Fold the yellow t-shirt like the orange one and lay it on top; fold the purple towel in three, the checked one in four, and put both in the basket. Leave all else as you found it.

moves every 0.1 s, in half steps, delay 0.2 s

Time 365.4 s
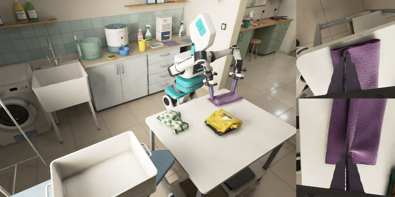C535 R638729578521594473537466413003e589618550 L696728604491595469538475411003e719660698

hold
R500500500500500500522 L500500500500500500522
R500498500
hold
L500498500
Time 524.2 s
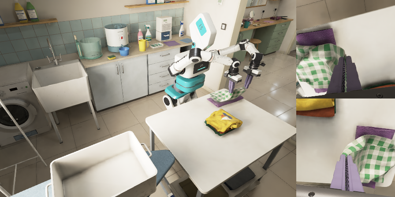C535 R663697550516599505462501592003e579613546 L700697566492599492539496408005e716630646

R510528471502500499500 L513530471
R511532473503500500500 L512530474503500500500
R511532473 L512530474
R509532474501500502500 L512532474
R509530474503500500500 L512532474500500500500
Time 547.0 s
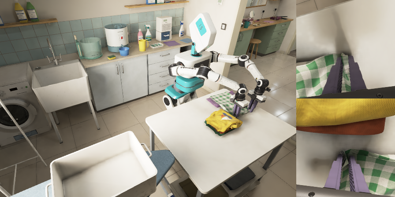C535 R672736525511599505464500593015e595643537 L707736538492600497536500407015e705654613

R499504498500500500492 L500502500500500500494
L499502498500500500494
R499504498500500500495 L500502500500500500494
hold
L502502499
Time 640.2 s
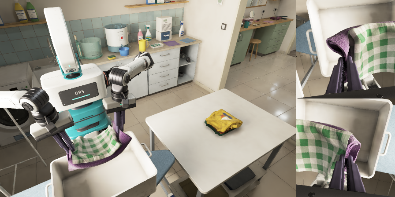C535 R415642369511599506414513451006e336586384 L461642395489599494414487451007e490590469

R505538481497502503500 L505538478502500496500
R503538479 L506538479502500496500
R503538479500502503500 L506538479
R503538482498502504500 L506538479500502497500
R502540490 L504542486502502496500
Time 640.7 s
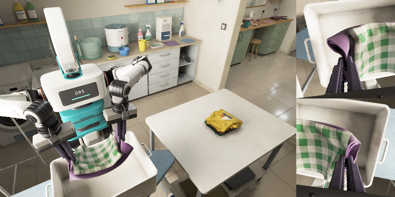C535 R416650362509599505413510452006e339590381 L463650388491599496413490452007e487593463

R500544497497500503500e505506496 L502542496502500496500
R499544498497500503500 L498544501
R500544500 L500544500500500497500
R500546500498500504500 L501546502502500496500
R500546500 L500546500502500496500
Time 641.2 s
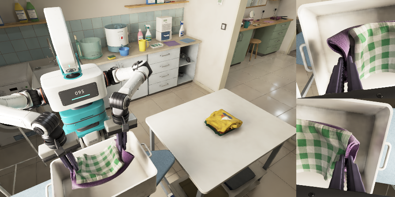C535 R417662360506600503412507453006e340593380 L463662385493600497412492453007e488597459

R500546500 L500544500502498496500e499510493
R500544500497500503500 L500546500e499510493
R500544500 L500546500502500496500
R500546500498500504500 L501544502
R500546500 L500544500502500496500
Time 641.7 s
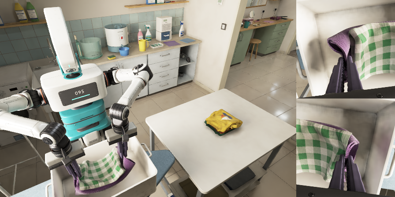C535 R417675360504600501412504453006e342597378 L463675385496600498412496452007e489601458

R498542501 L500542500
R500524500498500501500 L500526500
R499508498
hold
hold
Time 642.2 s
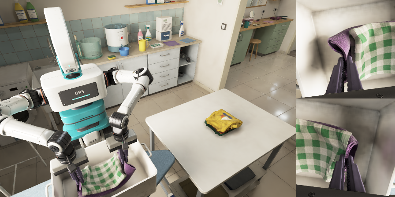C535 R417685360502600501412502453006e344601376 L463685385498600499412498452007e489606456

L499500498502500499500
L500500500
hold
hold
hold
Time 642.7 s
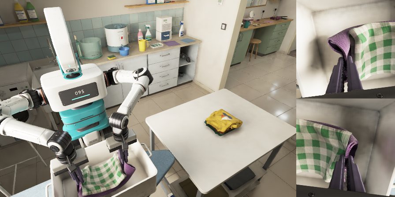C535 R417685360502600501412502453006e344601376 L463685385498600499412498453007e489606455

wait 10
R500510503 L498510501
R498522504500500503500 L498522504500500497500
R495528504 L498528504
R497526503 L498528504
R498526504498500501500 L498526504502500499500
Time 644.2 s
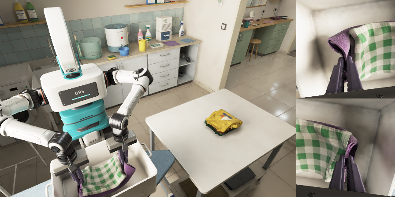C535 R417686360502600501412502453006e344602376 L463686385498600499412498452007e489606455

R498526504 L498526504
R500524500 L500524500500500497500
R501520494e508502501 L503520497
R502520493e510504499 L505520496502500499500
R501520494 L506520495
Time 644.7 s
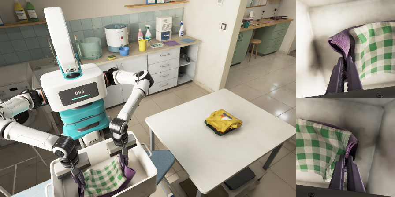C535 R416694361500600500412500453006e345604375 L463694386500600500412500453007e489609454

R501520494 L506520495
R501518492 L506520495
R502518493 L506518495
R502520493498500501500 L505518493
R501518492 L503518495
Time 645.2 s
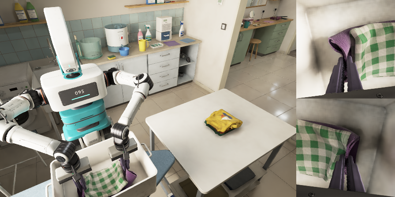C535 R417699359500600500412501453006e347607374 L464699385500600500412500453007e489613453

R499516493 L503516497
R499516496498500501500 L506514498
R499516496 L505516496500500497500
R501516494 L503516497e492502494
R501516494500498503500 L503516497e493500495
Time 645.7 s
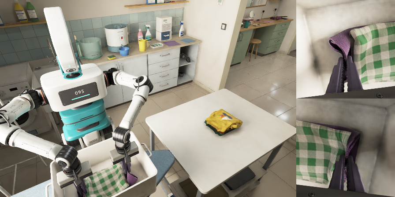C535 R417704357500600500412500453006e349609374 L465704383500600500412500453007e488616452

R501516494 L506516498
R502514496498500501500 L506516498502500499500
R500510497
hold
L500500500
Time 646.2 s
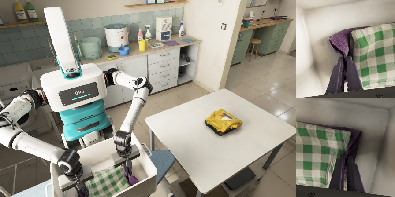C535 R417709356498600499412498452006e351612373 L467709383501600501412501453007e487617450

hold
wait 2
R499498498500500500504 L501498502500500500503
R496496498500500500513 L504496502500500500512
R495494497 L507494502
R495494497500500500522 L505494503500500500515
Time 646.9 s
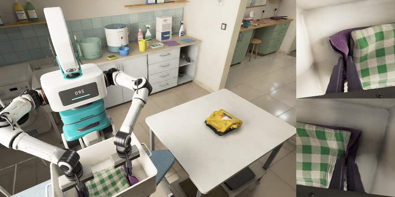C535 R417709356499600499412498453006e350612373 L467709383501600501412501453007e487618450

R495496497 L504496502
R496496498 L504496502
R495494497 L505494503
R493492495500500500504 L507492505500500500503
R492492496502500499500 L508492504
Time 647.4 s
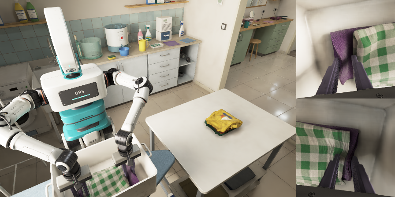C535 R415708355499600499412498453028e349611373 L468708383501600501412501453028e488617451

R492494496 L508492504498500501500
R492494496502500499500 L507494505
R495492497 L507492505
R492488496 L509488505
R489484493 L511484504
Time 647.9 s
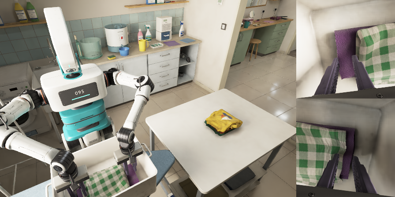C535 R413706354499600500412500453032e346611373 L470706384500600500412500453031e490616453

R488482495 L511484507
R488484495 L511484507
R489484493 L511484507
R489480493 L511480504
R493466495 L507466502
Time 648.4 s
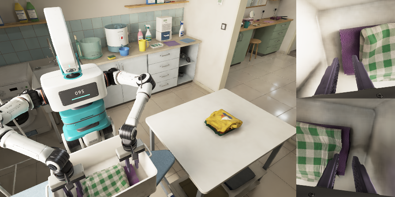C535 R411702353500600500412500453032e343609373 L473702386500600500412500453031e492614456

R497452500 L503450503
R500444500 L500444503
R500446500 L500446500
R500466500 L502468499
L500490500
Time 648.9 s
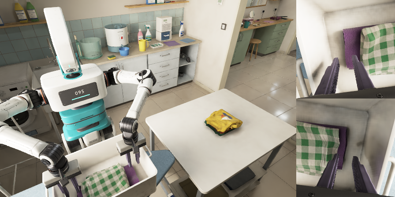C535 R409691352500600500412500453032e340605374 L474691387501600500412500453031e493609458

L500500500501500502500
hold
hold
R498472504500500500507e496480508 L497472503500500500507
R495442507500500500513 L495442507500500500513
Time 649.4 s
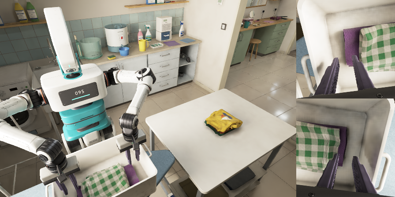C535 R409687352500600500412500453032e340603375 L475687387500600500412500453031e492607458

R495428509 L495428509
R495432509502500499535 L496434511500500500523e493464514
R493442514502500496500 L493442514498500504500
R488450520503500495524 L488450520497500505524
R488454526505500493500 L486454524496500508500
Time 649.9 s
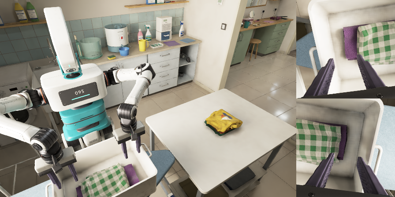C535 R408675353500600500412500453055e337596377 L474675388500600500412500453055e492601461

R490456522504500492500 L488458520496500508500
R493476514503500495500 L495474512
R498492504
L500500500
hold
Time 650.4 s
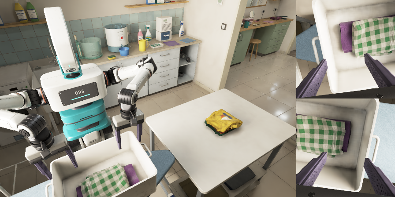C535 R406662358506600502412507453090e329593379 L471662393494600497412493453089e494596468

hold
hold
R483494530499500498509 L488494533497500500510
R466488559497500497519 L475488567496500501519
R459482576496498495500 L470482585494498499500e527480573
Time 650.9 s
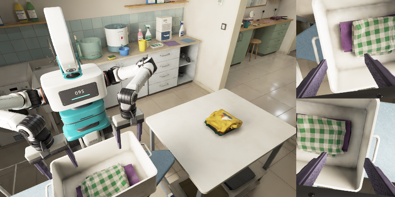C535 R405662359506600503412507453090e329593379 L470662394494600497412493453089e494596468

R459484576497498497528e441484523 L470484582494498499523e521480571
R460488570499500496500e444488523 L470488580496500501500e519488570
R461488569499500496510e445494522 L470488580497500503510e518494566
R461486572497498497500e450496521 L470484582498498501500e515496565
R463486568499498498500e457498520 L472486576497498500500e510496559
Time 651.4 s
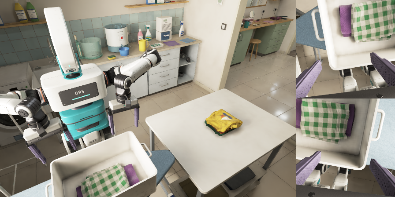C535 R396659377510599500413509452118e314589385 L464659414495599491412491453118e501592487

R476492540e473500512 L484492547
R493498514 L494498515
hold
hold
hold
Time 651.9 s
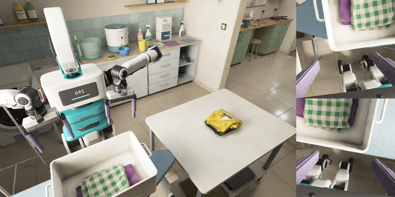C535 R388656390512599499413510451128e305589389 L458656429495599488413490452128e504591499

hold
hold
R499500498
hold
hold
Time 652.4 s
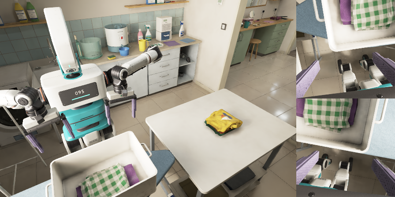C535 R388656390512599499413510451128e305589389 L458656428494599489413490452128e504591498

hold
hold
hold
hold
hold
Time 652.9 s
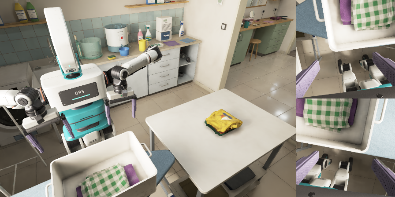C535 R388656390512599499413510451128e305589389 L458656428494599489413490452128e504591498

hold
hold
hold
hold
hold
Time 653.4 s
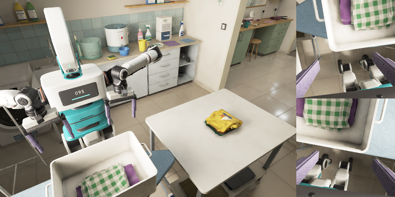C535 R388656390512599499413510451128e305589389 L458656428494599489413490452128e504591498

done
